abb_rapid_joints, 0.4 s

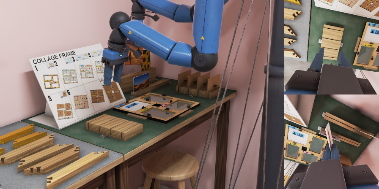R joints -6 37 71 -1 -105 -27, 646 -155 250, 4 -1 -100, 55 -83 3, 5. L joints 15 -4 120 3 -105 -15, 425 299 206, 20 0 -98, -1 -100 0, 44. Torso joints 819. Base. Camera -549 1426 614, 57 -77 -30, -81 -59 -1
T_ROB_R: MoveAbsJ [-6.3,36.7,70.7,-0.7,-105.1,-27.3], vmax, fine, tool0;
T_ROB_R: g_MoveTo 5.4;
T_ROB_L: MoveAbsJ [15.5,-4.4,120.5,3.2,-104.7,-14.7], vmax, fine, tool0;
T_ROB_L: g_MoveTo 43.7;
Set_torso [818.7];
Set_base [0.0,0.0,0.0];

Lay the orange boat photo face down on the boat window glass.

T_ROB_R: MoveAbsJ [-11.7,26.7,83.2,-4.1,-110.0,23.2], vmax, fine, tool0;
T_ROB_R: g_MoveTo 0.4;
Set_base [0.0,-0.1,0.0];
